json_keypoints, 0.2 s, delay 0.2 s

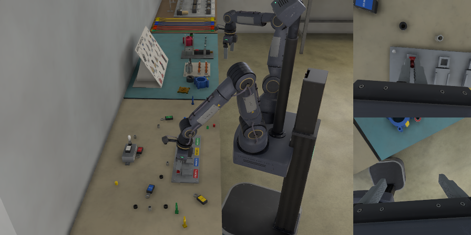R 377 -389 246, 0 0 -100, 0 -100 0, 110. L 323 464 52, 19 7 -98, 34 -94 0, 7. Base. Camera -231 1576 1177, 37 -74 -57, -90 -43 -3
{"right": {"points": [377.1, -388.8, 365.9, 377.0, -323.9, 245.8, 376.8, -453.9, 245.9]}, "left": {"points": [299.1, 455.1, 169.0, 327.2, 450.6, 51.6, 317.8, 476.4, 51.6]}, "base": [0.0, 0.0, 0.000]}

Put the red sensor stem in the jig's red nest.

{"right": {"points": [376.8, -388.6, 366.0, 376.8, -323.7, 245.9, 376.6, -453.7, 246.1]}, "left": {"points": [298.9, 455.2, 167.9, 330.1, 441.7, 50.4, 314.2, 485.5, 50.4]}}
